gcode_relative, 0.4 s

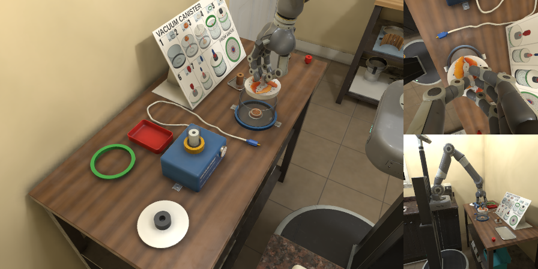R 500 -70 169, 14 6 -99, 93 -35 11, 8, tips 0 -14 175, 30 4 175, 0 18 179, -30 1 175. Base. Camera 246 751 776, 35 -59 -73, -86 -51 0

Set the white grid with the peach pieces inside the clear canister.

G91 G1 X-2.2 Y19.3 Z-15.2 A0.0 B0.0 C0.0 S0.0
